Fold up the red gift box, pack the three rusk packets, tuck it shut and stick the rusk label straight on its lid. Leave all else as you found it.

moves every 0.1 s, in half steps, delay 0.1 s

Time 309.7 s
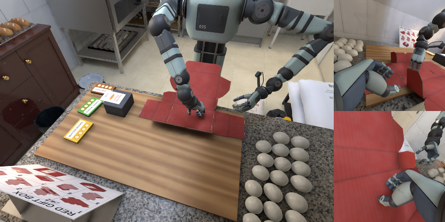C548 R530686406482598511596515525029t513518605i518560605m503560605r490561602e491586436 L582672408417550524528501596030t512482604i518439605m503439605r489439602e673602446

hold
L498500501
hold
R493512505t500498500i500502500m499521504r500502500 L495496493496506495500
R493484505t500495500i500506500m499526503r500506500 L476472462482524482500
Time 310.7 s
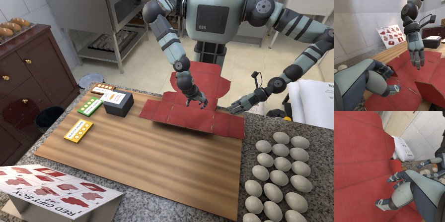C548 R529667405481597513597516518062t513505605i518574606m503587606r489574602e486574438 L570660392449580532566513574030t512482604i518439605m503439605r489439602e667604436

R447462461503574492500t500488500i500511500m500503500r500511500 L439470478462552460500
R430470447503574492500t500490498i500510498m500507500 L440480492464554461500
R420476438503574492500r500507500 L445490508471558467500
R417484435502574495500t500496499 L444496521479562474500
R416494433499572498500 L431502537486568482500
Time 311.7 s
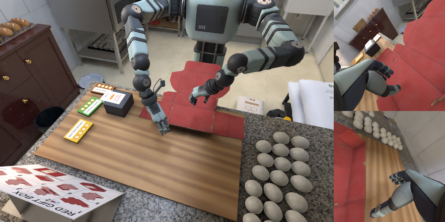C548 R486666370506599515536512408080t513489603i518589604m503590605r489590602e464582447 L531659403517598508589489455030t512482604i518439605m503439605r489439602e605596402

R474574495495530509500 L459534532496560491500e378470509
R494578518 L481548517497544493500
R503552518 L494582507498524496500
R505518507 L501604502
L505594502
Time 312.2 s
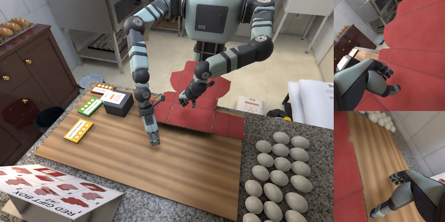C548 R482680370505599512523511403080t513489603i518589604m503590605r489590602e464591447 L525674407524597499568483428030t512482604i518439605m503439605r489439602e585595405

L503566503
L501542502
L501524502
Lr500497501
L506520498m499495502r500495501
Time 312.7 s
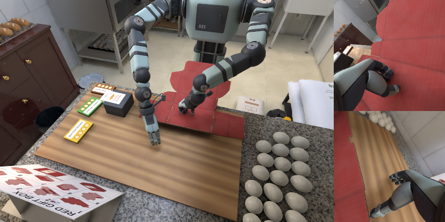C548 R482680371504599512524511403080t513489603i518589604m503590605r489590602e465591446 L524686408522597499568484428027t512482604i518441605m504444603r490443601e581602407

R499502498 Li500498501m499493503r500494502
Lm499492503r500493502
Li499497501m499491503r499492502
Li499497501m499490503r499491502
Lm499490504r499490503
R499500498 Li499497501m499489504r499490503
Li499497501m499489504r499489503
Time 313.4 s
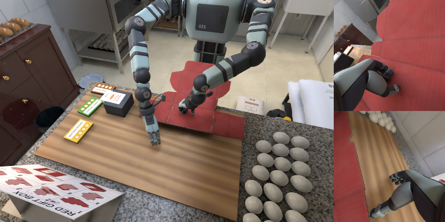C548 R482681371504599512524511403080t513489603i518589604m503590605r489590602e465592446 L525686408522598500568485428028t513482604i518440605m504443603r490442601e581603407

Lm499488504
Lm499488504r499488502
Lm499487504
R502502516 L504518500r498488502
R508504540 L504516500m499487504r498487502
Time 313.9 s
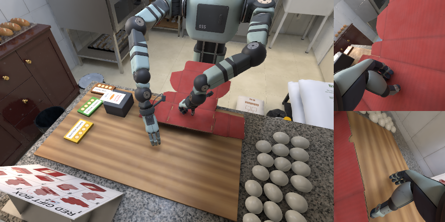C548 R483681371504599512524511403080t513489603i518589604m503590605r489590602e465592446 L525686407522598500568485428029t513482604i518439605m504441604r490441602e582603407

R511504558e458488528 L503514501m499487504
R515504567e455490534 Li499499500m499487504
R524504564
R537502554 Li499500500m498487504
R548500537 Li500501500
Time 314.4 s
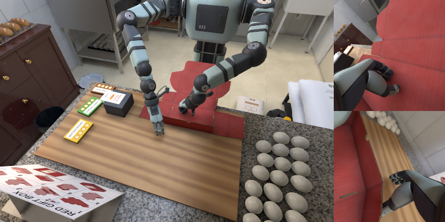C548 R488682386504599512524511403080t512490603i518589604m503590605r489590602e455588453 L525685407522598499568484429031t513482604i517437606m504440605r489438602e582602407

R557500518 Li501502500
R559500497500498500500t502499500 Lm498486504r499490502
R557500481499496498500
R552498468491488495500
R543494458482478492500t502501500 L502516504
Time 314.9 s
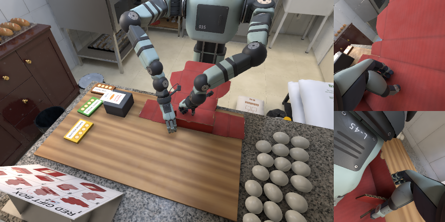C548 R502681387505599511526510404080t512488603i518589604m503590605r489590602e459588450 L525685407522598499568484429030t513482604i518439606m504440605r489438602e582602407

R530492457478474489500t502501500 Lm498486504
R513496464480474489500e497530503 Lr499491502
R503498477485482491500t501502500
R498500490
R499500498497498499500t499503501
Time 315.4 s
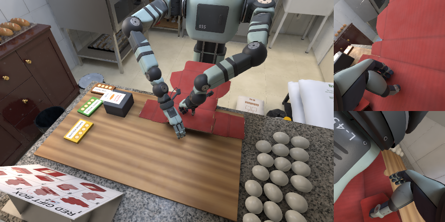C548 R508680378512599497545492411080t515489602i518589604m503590605r489590602e461593449 L525685407522598499568484429030t513482604i518439606m504440605r489438602e582602407

Rt500503501 Lr499491502
Rt499504501
Rt499505501 Lr499492502
Rt498505501 Lm497485504
hold
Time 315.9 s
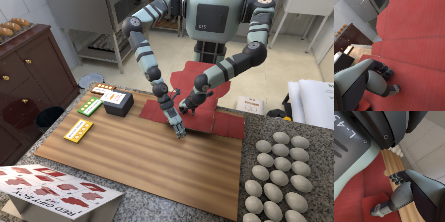C548 R508680378512599497545492411080t514492603i518589604m503590605r489590602e461593449 L525685407522598499568484429030t513482604i518439606m504440605r489438603e582602407

Rt498502500 Lr499492501
R498500501500502500500t498507502i500501500m500499500r500499500
R492484512503516503500t499505501i500498501m500495500r500495500
R484464528507532506500t499504501i500494502m500492500r500492500
R473442539509536507500t500501500i500491501m500489500r500490500 Lm498484503r500493501
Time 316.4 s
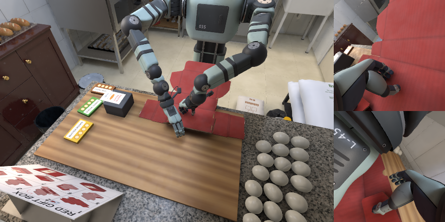C548 R507678380510599498538494408078t513497605i518589604m503587605r489587602e460592450 L525685407522598499568484429030t513482604i518439606m503440605r489438603e582602407

R464432543509530507500i500491501m500489500r500489500
R447442546509522505500i500491500m500489500r500489500
R432462550507514501500i500491500m500495500r500495500
R425482555506514484500i500495500m500495500r500496500
R424496557505516465500i500495500e426524598 Lr500494501
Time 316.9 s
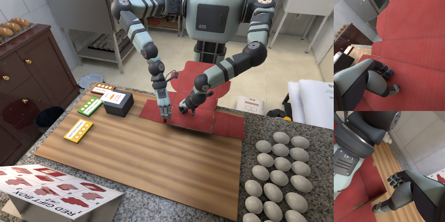C548 R494664392508600502516501401064t513497604i518574605m503573605r489573602e450578460 L525685407522598499568484429030t513482604i518439606m503440605r489438603e582602407

R428506562501518445500t500506501i500498500m500498500
R438512569498520432500t500521501i500490500m500495500 Lm497484503
R449518575498522427500t500502500i500499500m500499500 Lm497483503r500494501
R459520580497524425500t500500499m500501500
R476524583497522430500t500496499m500502500 Lr499494501
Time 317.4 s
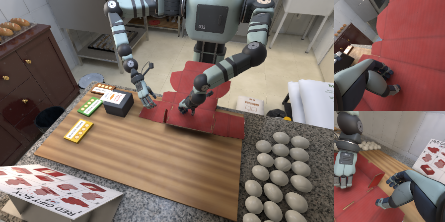C548 R479666413565575494494498400051t513505605i518569606m503569605r489572602e432592497 L525685407522598499568484429030t513482604i518439606m503439605r490438602e582602407

R492526590496520437500
R512530608495520452500t500504500 Lm498484504
R526536626494518466500t500510500i500494500m500497500 Lr499495501
R536542630493516473500t501525497i499486499m500493499 Lm499483504
R540548628491514473500t500500499i500501500m500501500
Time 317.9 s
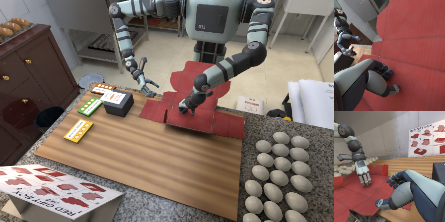C548 R482673440587544479477498403046t513510605i518568605m503569605r489572602e432599514 L525685407522598499568484429030t513482604i518439606m503439605r490438602e582602407

R537556615487508475500t500496500i500504500m500501500r500498500
R535562600480502478500t499488500i500509500m500505500r500499500e529606475
R545550568479498476500t500494500m500502500e540614481
R558526526481498471500t500497500e544598492 Lm499483504
R575510488487498475500e540574497
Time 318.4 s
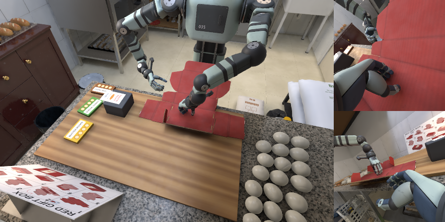C548 R493685465594520471472490404049t513509604i517570605m503570605r489571602e438620513 L525685407522598499568484429030t513482604i518439606m503440605r490438602e582602407

R590504467494498481500e532554489
R596498454497498488500e528542473 Lr499496501
R592498449 Lm500483504
R564498461
R527498482
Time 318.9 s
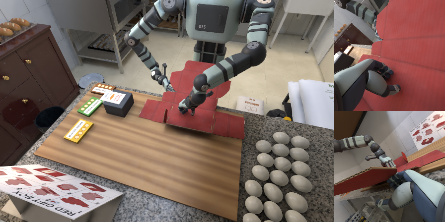C548 R516685455596506471472489405050t513508604i517571605m503570605r489571602e447635507 L525685407522598499568484429030t513482604i518439606m503440605r490438602e582602407

Lm499482504
R500500500i501500500
R500500500
R503492486500506504500 Lr499497501
R504478464498514512500 L504518505
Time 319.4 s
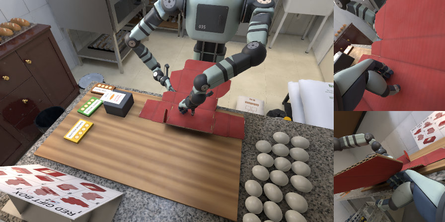C548 R518685452595508470471489405050t513508604i518571605m503570605r489571602e447635505 L525685407522598499568484429030t513482604i518439606m503439605r490438602e582602407

R504474453500522515500 L504520505
R504482457504528516500
R503488464508534514500
R501490467510540513500i499500500
R499490470514542512500e525530509
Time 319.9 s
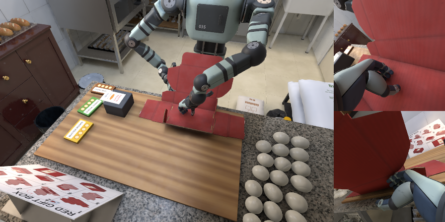C548 R518681442583520449450487414049t513508604i518571605m503569605r489571602e447635504 L525685407522598499568484429030t513482604i518439606m503440605r490439602e582602407

R497490473518544508500m500503500e531536522
R488490477520544501500e535538533 Lr499497501
R475492482517542495500i501502500m500504500e535532537
R450496495514536496500e520516548
R421502507511532500500i501504500m501505500e499494561
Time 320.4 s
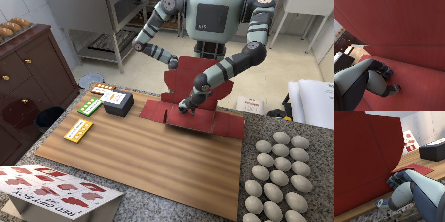C548 R514679436557533425421498439047t513508604i517567605m503568605r489571602e456644510 L525685407521598499568484429030t513482604i518439606m503440605r489439602e582602407

R422502506507524501500i500506500m501505500e491486547
R451498492503516501500m500501500 Lm499481504
R481496475i501508500m500499500 L505520502
R500494463500498500500
R509494459500492500500i501503500m500498500
